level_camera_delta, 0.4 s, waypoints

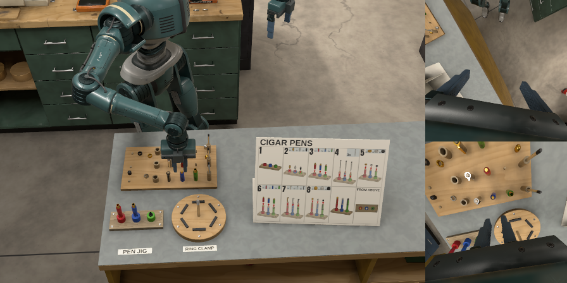R -128 1311 1084, 0 100 0, 100 0 3, 22. L 225 1065 1539, 0 100 0, 58 0 81, 110. Base. Camera 1441, -1 74 68, 100 1 0

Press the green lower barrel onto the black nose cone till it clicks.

R545525539500498500500 L500500500 B500500500
